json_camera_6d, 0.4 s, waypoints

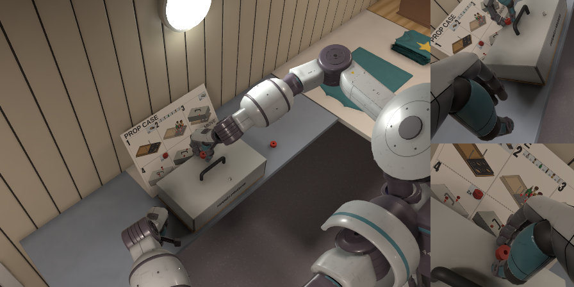R -49 44 1646, 1 64 77, -71 -54 45, 29, tips 22 33 153, 30 81 155, 5 84 154. L -182 306 1381, -1 63 78, -3 78 -63, 34, tips 21 -31 154, 30 -85 155, 6 -86 155. Base. Camera 2230, 0 -64 -77
{"right": {"position": [-0.049, 0.044, 1.646], "rotation": [-0.708, 0.547, -0.448, -0.707, -0.543, 0.454], "gripper": 0.029, "thumb": [0.022, 0.033, 0.153], "index": [0.030, 0.081, 0.155], "middle": [0.005, 0.084, 0.154]}, "left": {"position": [-0.182, 0.306, 1.381], "rotation": [1.000, 0.026, -0.012, -0.027, 0.776, -0.630], "gripper": 0.034, "thumb": [0.021, -0.031, 0.154], "index": [0.030, -0.085, 0.155], "middle": [0.006, -0.086, 0.155]}, "base": [0.000, 0.000, 0.000]}

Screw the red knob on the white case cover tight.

{"right": {"position": [-0.045, 0.044, 1.646], "rotation": [-0.117, 0.758, -0.641, -0.993, -0.093, 0.072], "gripper": 0.030, "thumb": [0.022, 0.033, 0.153], "index": [0.030, 0.083, 0.155], "middle": [0.005, 0.083, 0.154]}, "left": {"position": [-0.182, 0.306, 1.381], "rotation": [1.000, 0.020, -0.008, -0.021, 0.775, -0.632], "gripper": 0.034, "thumb": [0.021, -0.031, 0.154], "index": [0.030, -0.085, 0.155], "middle": [0.006, -0.085, 0.155]}, "base": [0.000, 0.000, 0.000]}
